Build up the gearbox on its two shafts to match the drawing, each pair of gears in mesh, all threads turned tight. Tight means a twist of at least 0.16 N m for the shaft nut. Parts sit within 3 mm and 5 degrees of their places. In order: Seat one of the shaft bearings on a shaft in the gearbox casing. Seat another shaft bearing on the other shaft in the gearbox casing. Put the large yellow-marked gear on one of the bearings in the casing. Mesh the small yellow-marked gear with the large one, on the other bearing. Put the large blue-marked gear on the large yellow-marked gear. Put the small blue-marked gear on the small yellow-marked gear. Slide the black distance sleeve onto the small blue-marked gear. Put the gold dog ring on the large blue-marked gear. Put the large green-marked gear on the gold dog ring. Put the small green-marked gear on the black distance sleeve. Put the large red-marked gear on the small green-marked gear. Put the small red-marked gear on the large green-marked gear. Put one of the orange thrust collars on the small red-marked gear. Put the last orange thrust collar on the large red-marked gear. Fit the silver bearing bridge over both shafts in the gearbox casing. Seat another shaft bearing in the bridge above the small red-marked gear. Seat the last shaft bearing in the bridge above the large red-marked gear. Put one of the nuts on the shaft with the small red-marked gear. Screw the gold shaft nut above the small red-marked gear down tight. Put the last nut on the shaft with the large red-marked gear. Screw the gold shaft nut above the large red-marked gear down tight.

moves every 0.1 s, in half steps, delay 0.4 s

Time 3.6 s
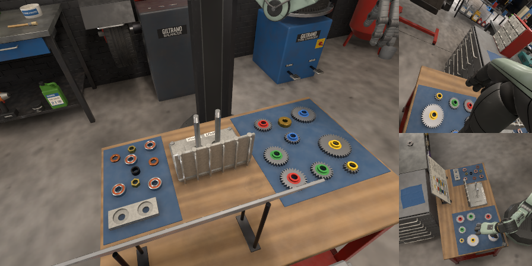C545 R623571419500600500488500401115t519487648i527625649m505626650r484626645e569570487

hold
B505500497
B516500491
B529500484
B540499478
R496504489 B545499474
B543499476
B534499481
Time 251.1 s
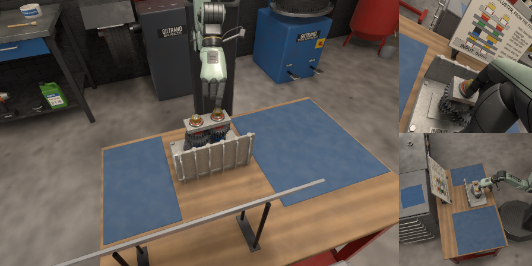C545 R509619410500600500495500400052t520505649i520600650m508552589r487549580e496610511

R456498497i498506499
R459500517i497500500
R476500532i497496500
R496500538i497493500
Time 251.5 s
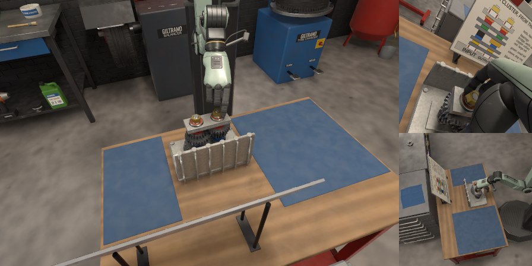C545 R509619403500600501497501400056t520505649i523609651m508552589r487549580e497610503

R519500531i499491501
R537500521i501492501
R546500503i503493501
R547500482
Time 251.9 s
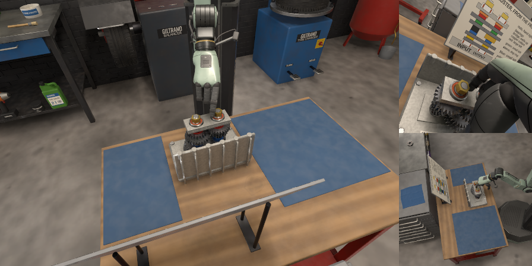C545 R502619407500600501496501400060t520505649i518615649m508552589r487549580e496610506

R530502465i502504500
R508502458i501507500
R480500463i500510500
R462498475i499511500
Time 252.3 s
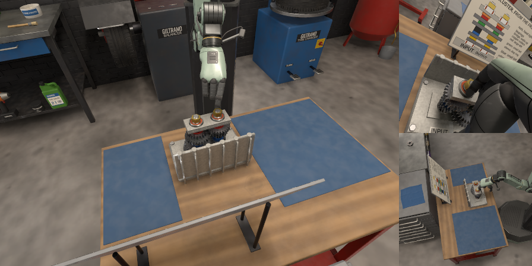C545 R509619410500600501495501400052t520505649i518600650m508552589r487549580e496610510

R454498497i497509499
R456500515
R475500530i497497500
R497500537i498494500
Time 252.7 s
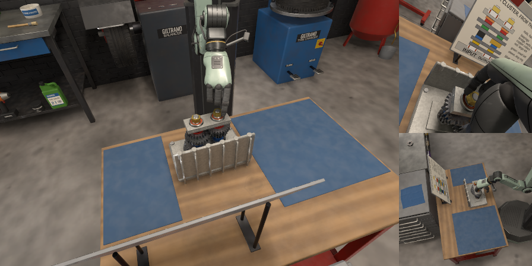C545 R510619403500600501497501400056t520505649i523607651m508552589r487549580e497610503

R519500533i499494501
R535500521i501493501
R545500501i503494501
R549502482
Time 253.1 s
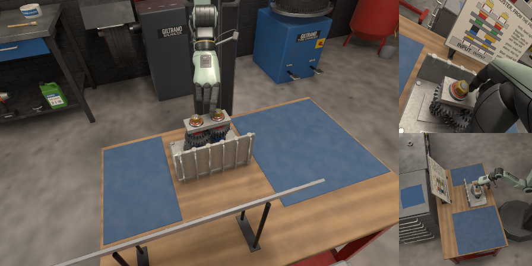C545 R502619408500600501496501400059t520505649i517614649m508552589r487549580e496610508

R532502465i503505500
R508500458i502507500
R480498463i500510499
R462498475i499509499
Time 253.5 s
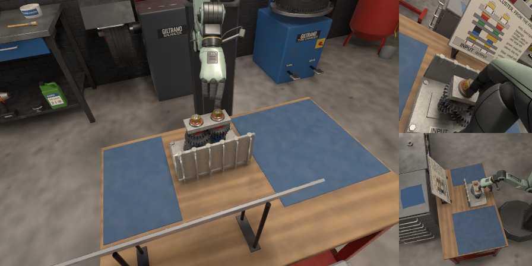C545 R510619410499600501495501400052t520505649i519600650m508552589r487549580e496610509

R456498497i498506499
R460500514i497500500
R474500524i497496500
R489500527i498494501
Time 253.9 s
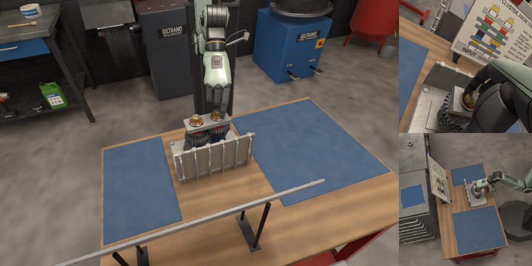C545 R509619403500600501497501400056t520505649i522608650m508552589r487549580e497610503

R497500517i500494501
Ri500495501
hold
R500500500i501496500
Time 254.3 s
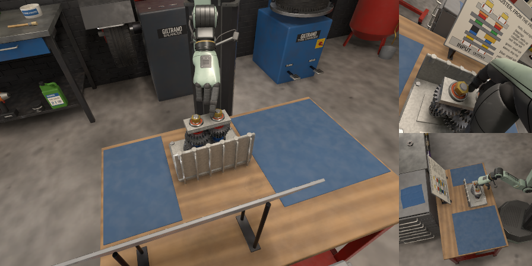C545 R502619407500600501496501400058t520505649i518611649m508552589r487549580e496610507

Ri502497500
R504500507
R509500512
R522500516i502499501
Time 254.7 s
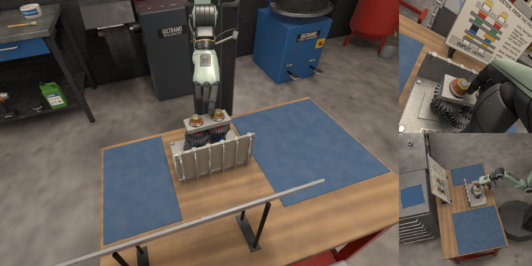C545 R502619407500600501496501400056t520505649i518607650m508552589r487549580e496610508

R536500515
R545500501
R543500481i503505500
R526500466i502507499
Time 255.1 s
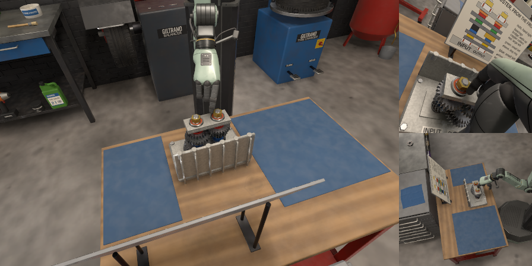C545 R503619410500600501495501400055t520505649i518605650m508552589r487549580e496610510

R504500458i501509499
R481500465i499510499
R463498477
R456498497i498504499
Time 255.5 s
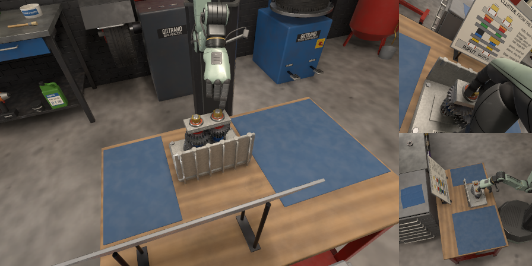C545 R512619408499600501496501400053t520505649i522601651m508552589r487549580e496610507

R462498512i497499500
R476500513i497496500
Ri498494501
Ri499494501
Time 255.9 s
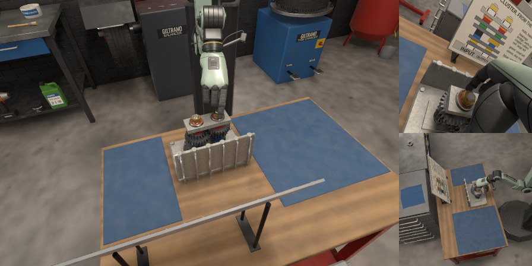C545 R506619403500600501497501400059t520505649i522614649m508552589r487549580e496610503

hold
R500498498t500502500i501497500
R498486498t500506500i501495500
R496474499t500508497i501493499
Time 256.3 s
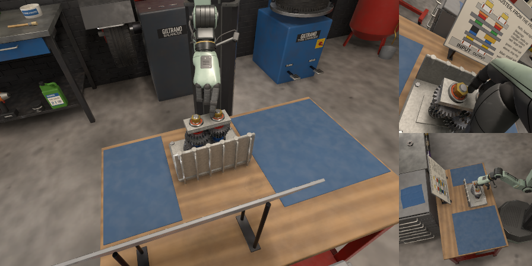C545 R502619404500600501496501400057t520505649i518610650m508552589r487549580e496610505

R497472496500496500500t500510491i501491493
R498476492500490500500t501511483i501490487
R502484489500478500500t502509484i502491484
R503492487500470500500t502507490i502491488
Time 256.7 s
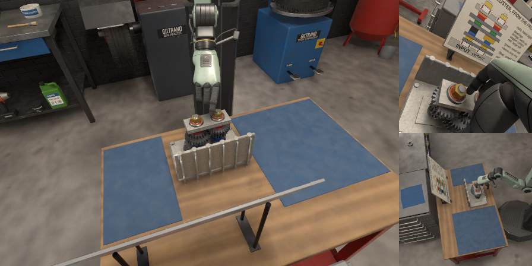C545 R502616404500600501496501400049t520510648i519604650m508552589r487549580e496610503

R505496485500466500500t501506496i500499500
R505500485500464500500t500507498i499501504m500500499r500500499
R505500485500464500500t500498500i500501498m500500501r500499500
R505502487500466500500t500499500i501497495m500500501
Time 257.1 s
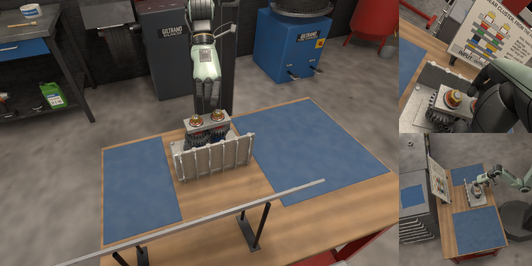C545 R502612402500600501508501400030t521522631i521591634m508552589r487549580e496610498

R505504487500466500500t501500500r500500501
R505506487502466500500t500502500i500497499
R507508484502464498500t500500499i500499499
R505512485500464498500t500502499i501496498m500500498r500500498
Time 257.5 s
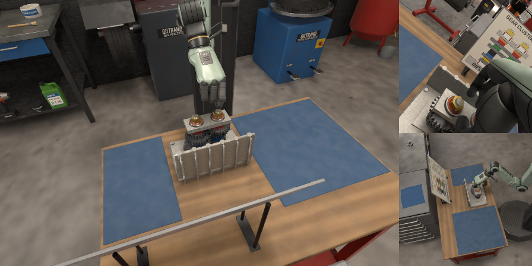C545 R503612399499600501535501406026t522526629i521590633m508552589r487548579e495609492

R505516485500466500500t500499500i500498500m500501500r500500499
R505522487500468500500t500501500i500498500m500500499
R504528491500476500500t500504500i500496500m500500497r500500498
R503534493500484500500t500500501i500500501m500500501r500500501
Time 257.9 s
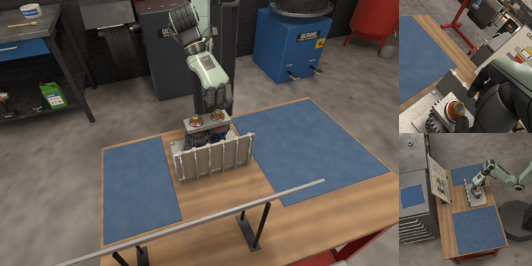C545 R505614395499600501562501422023t522527628i522586630m508552589r487549580e493607484

R502530498i500501501
R500524500t500498500m500500502
R500514500i500501500
hold
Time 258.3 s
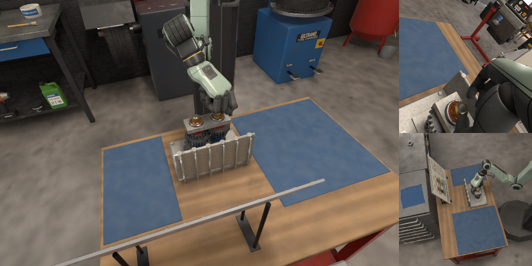C545 R506621393499600501576502435019t522530628i523583630m508552588r487548578e492607481

hold
hold
Rt500503500i500496500
Rt500505500i500495500
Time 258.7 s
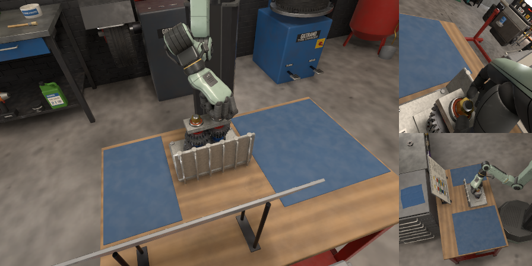C545 R506624393499600501576501435022t522528628i523585631m508553590r487548580e492607483

Ri501495500
Ri501495500
Ri501495500
Rt500502500i500495500
Rt500503500i500500499
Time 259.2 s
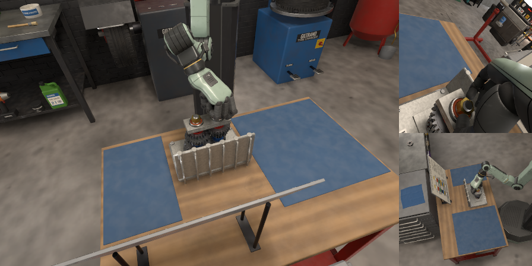C545 R506624393499600501576501435015t522532629i523580631m508552590r487548580e492607483

Rt500501499i500497498
Rt501506497i502492496m500500497r500500497
Rt501511495i502486494m500499496r500500496
Rt501513495i502486494m500500496
R498498502t501514495i503485494m500500496r500500497
R498498502500512500500m500500496r500500497
